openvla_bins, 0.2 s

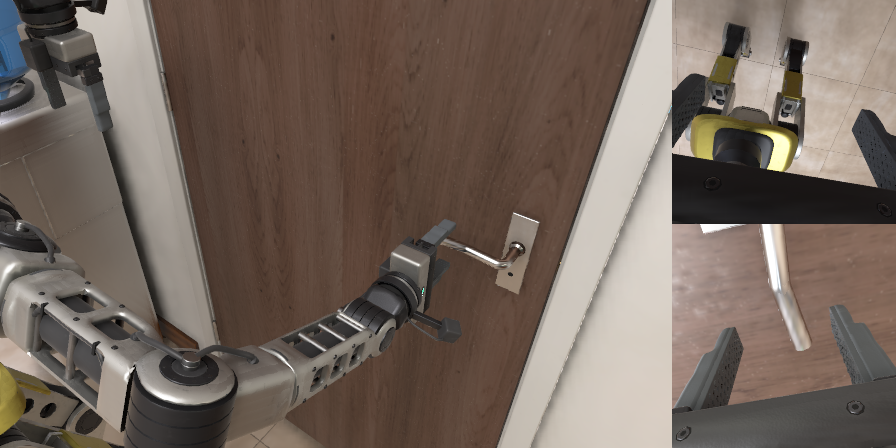R 164 36 837, 60 -47 65, 0 81 58, 66. L -381 -169 817, 0 78 62, 80 37 -47, 110. Camera 1578, 0 -78 -62

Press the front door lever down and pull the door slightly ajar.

143 122 138 134 129 129 152 128 128 128 128 128 128 255
